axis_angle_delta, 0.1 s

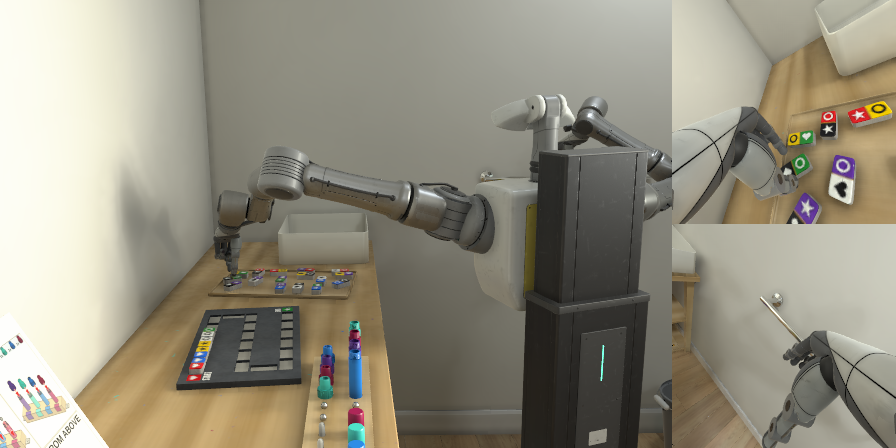R 547 -423 1061, 0 0 -100, 100 0 0, 104, tips 9 -10 133, 25 112 135, 7 113 135, -11 113 131. L 594 662 847, 0 0 -100, -99 -11 0, 20, tips 14 -25 135, 16 -76 136, 7 -47 80, -11 -44 71. Base. Camera -1227 911 1349, 93 -29 -20, -30 -95 -2

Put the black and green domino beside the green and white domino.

right position: 0.0 0.0 0.0
left position: 0.0 0.0 -1.4; gripper: 2.0; thumb: 0.0 0.0 0.0; index: 0.0 0.0 0.0; middle: 0.0 0.0 0.0; ring: 0.0 0.0 0.0
base: 0.0 0.0 0.0
